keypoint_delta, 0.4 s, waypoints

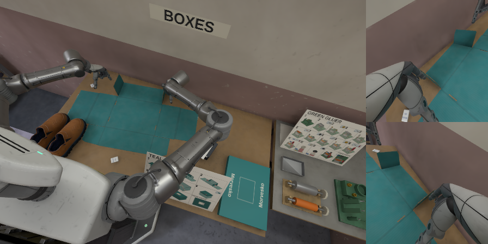R -17 898 648, -12 97 -23, -22 20 96, 74, tips 9 -10 133, 16 113 134, 6 47 80, -11 44 71. L -436 898 718, 4 97 -26, -52 -20 -83, 72, tips 9 10 133, 16 -108 135, 6 -47 80, -11 -43 71. Base. Camera 1062, 8 89 45, 100 -9 0

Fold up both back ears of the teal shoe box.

R495487504511504512507498494t501507501i500491502m500500500r500500500 L506487501493505515493498499t502493501i500502500m500500500r500501499
